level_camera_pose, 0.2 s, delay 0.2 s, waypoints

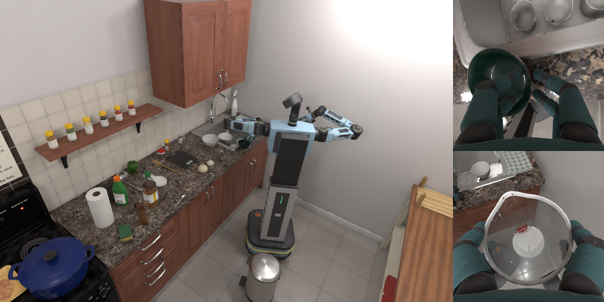R 734 1064 2065, -38 75 54, 82 1 57, 112, tips 19 -67 128, 19 67 129, -19 60 133, -19 -62 132. L 268 1283 2039, -35 94 2, 69 24 68, 13, tips 19 14 131, 19 -15 131, -19 -15 131, -19 14 131. Base. Camera 2231, 3 57 82, 100 -6 0
R683766766462575554582501557112t500500500i500500500m500500500r500500500 L567821760465594502569524568013t500500500i500500500m500500500r500500500 B500500500

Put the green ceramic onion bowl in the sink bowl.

R684766766462575554582501557102t499519505i501470505m501441496r502561497 L567821760466594502569524568000t500492500i500506500m500506500r500492500
